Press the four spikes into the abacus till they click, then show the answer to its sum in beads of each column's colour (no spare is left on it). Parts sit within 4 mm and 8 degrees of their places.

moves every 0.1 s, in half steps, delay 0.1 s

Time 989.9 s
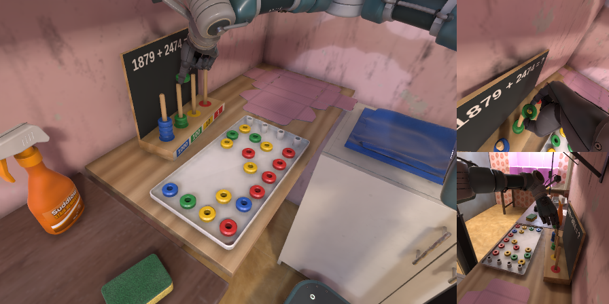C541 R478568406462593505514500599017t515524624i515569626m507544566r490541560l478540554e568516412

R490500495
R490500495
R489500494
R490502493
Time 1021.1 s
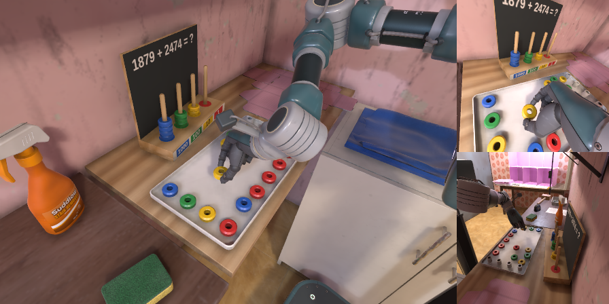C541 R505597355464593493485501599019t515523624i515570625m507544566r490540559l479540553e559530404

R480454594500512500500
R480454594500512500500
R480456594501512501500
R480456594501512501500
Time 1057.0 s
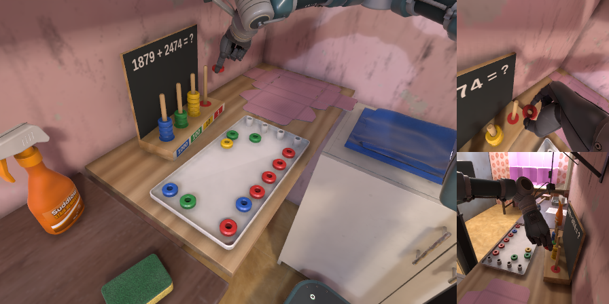C541 R498570435463593504513501599017t515524624i515569625m507545563r490543556l478541551e594513426

R486486521
hold
hold
hold
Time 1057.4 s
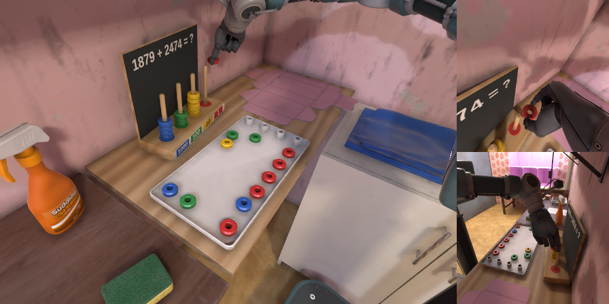C541 R495567439463593505514500599017t515524624i515569625m507545563r490543556l478541551e592512425

hold
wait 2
R499498496
R495498494
R489500494t499510498i502489498
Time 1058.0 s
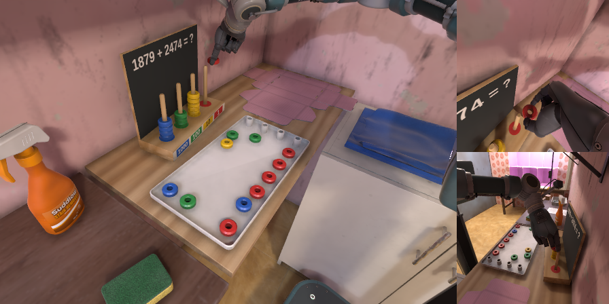C541 R495567439463593505514500599017t515524624i515569625m507545563r490543556l478541551e592513425

R488500492
R489500494
R489500494
R489500494
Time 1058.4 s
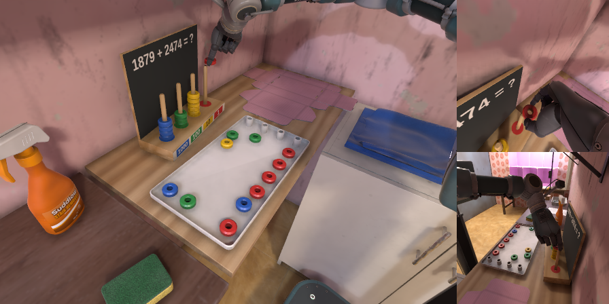C541 R493568438463593505514500599018t514524624i516568625m507545563r490543556l478541551e589513424

R489500491
R490498493
R489500494
R490502495
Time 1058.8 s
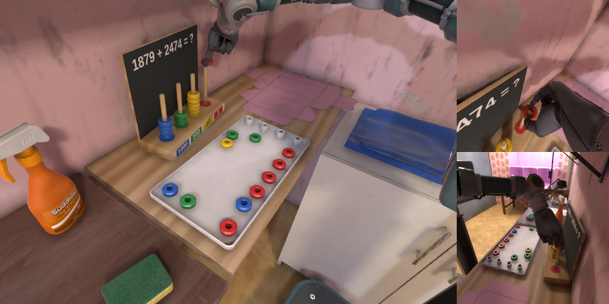C541 R490568438463593505514500599018t514524624i516568625m507545563r490543556l478541551e587513423

R496506496
R500508497
R503508497
R500510497
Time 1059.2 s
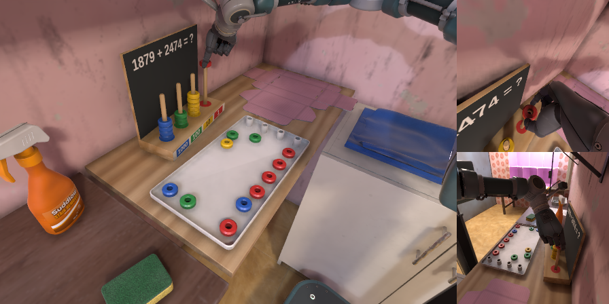C541 R489569437463593505514500599018t514524624i516568625m507545563r490543556l478541551e586514423

R500510497t502511498
R500508497
hold
hold
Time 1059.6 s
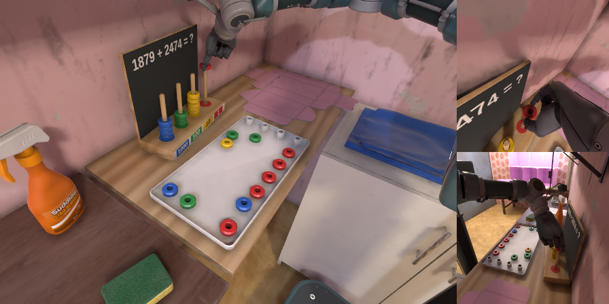C541 R489571437463593505514500599018t515524624i516568625m507545563r490543556l478541551e586515423

hold
R500516497
R499538496
R499558496
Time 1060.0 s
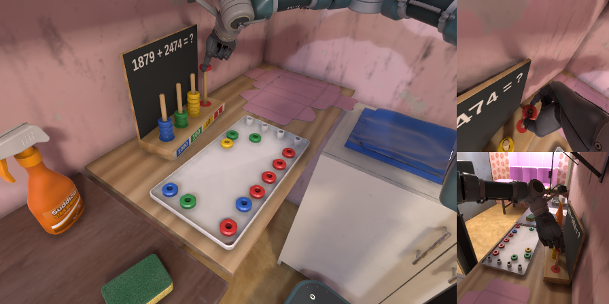C541 R490574437463593505514500599017t515524624i516568625m507545563r490543556l478541551e586515423

R499566496
R500576497
R500582497
R500572497
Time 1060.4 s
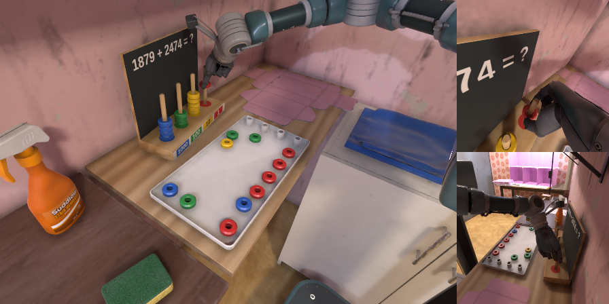C541 R489588437463593505514500599017t515524624i516568625m507545563r490543556l478541551e584522423

R500558494
R502542496
R500530497
R500514497
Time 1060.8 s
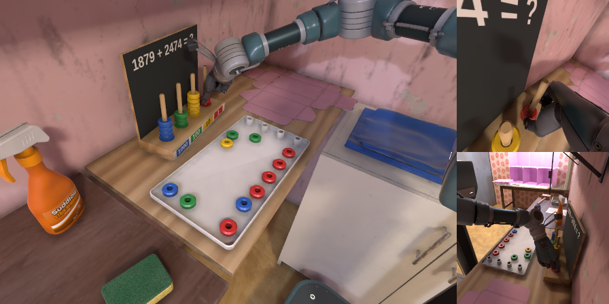C541 R489600437463593505514500599017t515524624i516568625m507545563r490543556l478541551e582529422

hold
R500500497
hold
Rt501508498i501492498
Rt500503500i500497500
Rt500499500i500501500
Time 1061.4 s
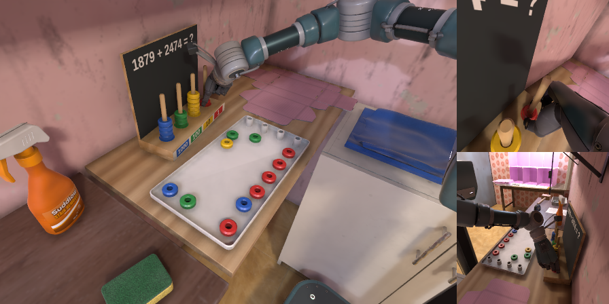C541 R489601437463593505514500599018t515524624i516568625m507545563r490543556l478541551e582530421

Rt500499500i500501500
Rt500498500i500502500
Rt500498500i500502500
Rt500495500i500506500m500499502r500499501l500499501
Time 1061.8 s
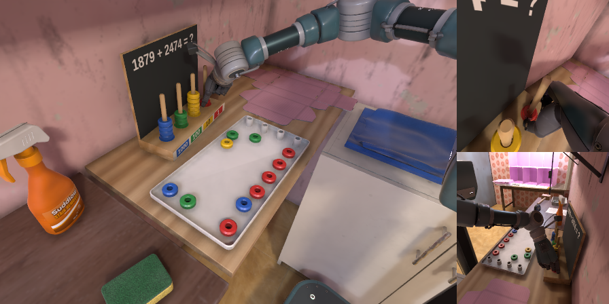C541 R489601437463593505514500599021t515522624i515571626m507545563r490543556l478541551e582530421

Rt500496500m500499505r500499502
Rm500500506r500498506l501498505
Rm500500506r500499504l501499504
R504496496m500500506
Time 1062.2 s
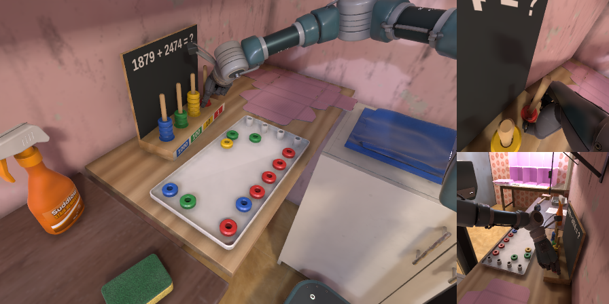C541 R489601437463593505514500599027t515518624i515576626m507545568r490541560l478540554e582530421

R517486495m500499505r500498503l500500502
R534476490r500498503
R549474482499500496500r500499503l500500502e532472517
R557478467498500491500r500500502
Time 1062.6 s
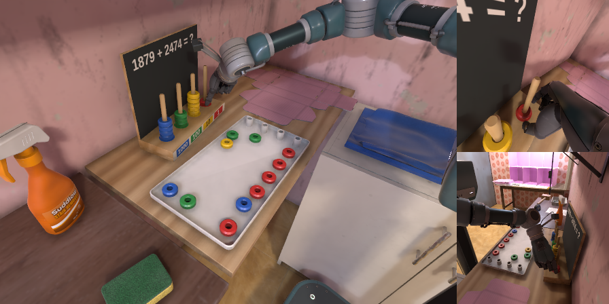C541 R494598436463593505514500599027t515518624i515576626m507544574r490539563l478539557e585528423

R564486449498500486500l501500502
R572494437498498483500r500501502
R575500428497498481500
R577502424497498481500l500500501
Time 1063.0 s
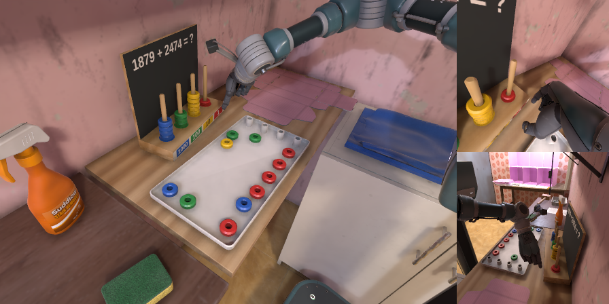C541 R508596426471596503513500599027t515518624i515576626m507544574r490540565l479539559e591523426

R576504423497500481500
R576506423497500481500
R576506423498498480500
R576506423498498480500
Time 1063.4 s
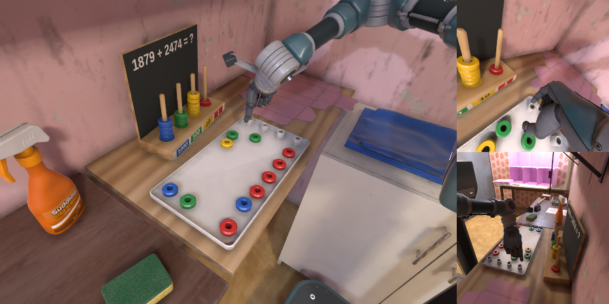C541 R524597411483599501513501599027t515518624i515576626m507544574r490540566l479539559e594522427

R576508423498500480500
R574508424497500481500
R574510427497500481500
R569512434498500483500
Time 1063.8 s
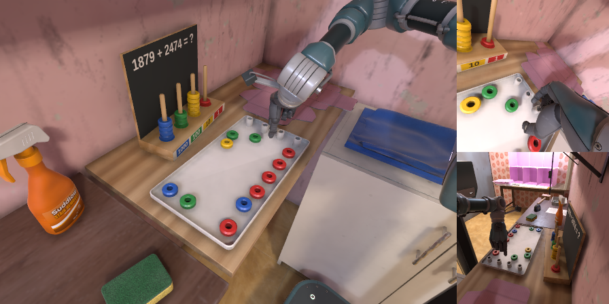C541 R540598396496600500512501599027t515517624i515576626m507544574r490540566l479539559e593524426

R556512449499500484500
R538510465499500490500
R521504481500500494500
R507502490
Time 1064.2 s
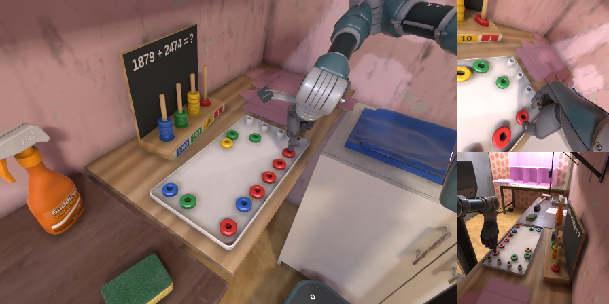C541 R550600387504600499512500599027t515517624i515576626m507544574r490540566l479539559e590527425

Re472428487
Re474428489
Re475428488
hold
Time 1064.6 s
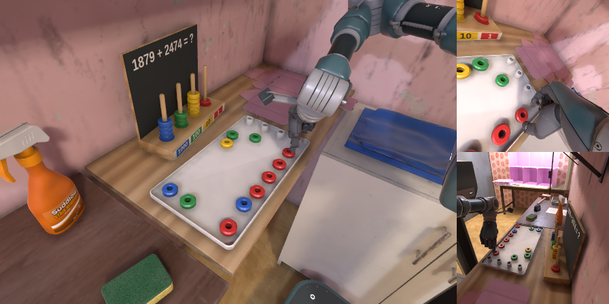C541 R551601387505600499512500599027t515517624i515576626m507544574r490540566l479539559e590528425

hold
hold
hold
hold
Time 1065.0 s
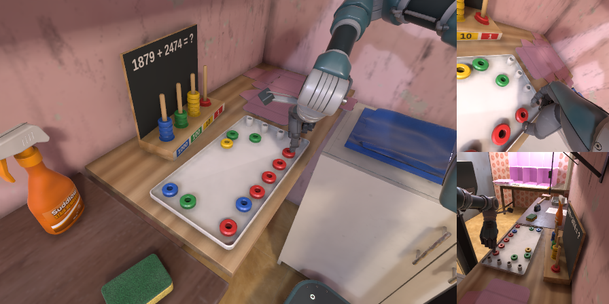C541 R551601387505600499512500599027t515517624i515576626m507544574r490540566l479539559e586519423

R500512494
R499524493
R499530493
R499526496
